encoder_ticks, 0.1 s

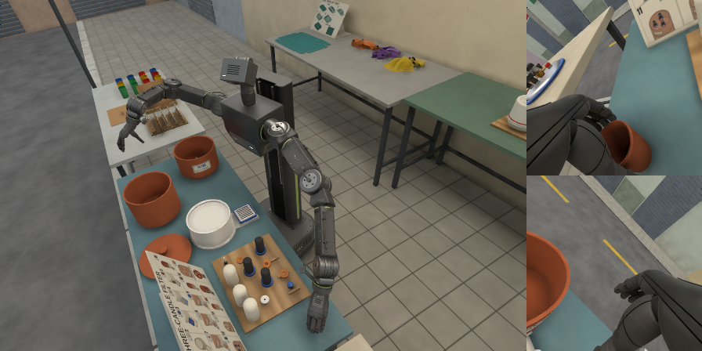R joints 123 73 -107 108 78 -74 46, 522 -359 1032, -1 0 -100, 99 -17 -1, 81, tips 12 -11 103, 18 88 104, 3 90 105, -11 91 102, -23 86 87. L joints 79 73 -118 38 140 -30 -30, 460 725 770, 0 0 -100, -91 -42 0, 70, tips 13 2 104, 18 -81 106, 3 -81 105, -10 -81 102, -23 -82 89. Torso joints 632. Base. Camera 823 1033 1858, -46 -60 -66, -73 68 -11
3448,2876,828,3273,2932,1201,2568,81,12,-11,103,18,88,104,3,90,105,-11,91,102,-23,86,87,2950,2882,706,2481,3637,1702,1702,70,13,2,104,18,-81,106,3,-81,105,-10,-81,102,-23,-82,89,632,0,0,2048

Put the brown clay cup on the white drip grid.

3448,2876,828,3274,2932,1201,2568,81,12,-11,103,18,89,104,3,90,105,-11,91,102,-24,88,85,2950,2883,706,2481,3637,1703,1702,67,13,-2,104,18,-80,106,3,-78,105,-10,-78,102,-23,-80,90,632,0,0,2048
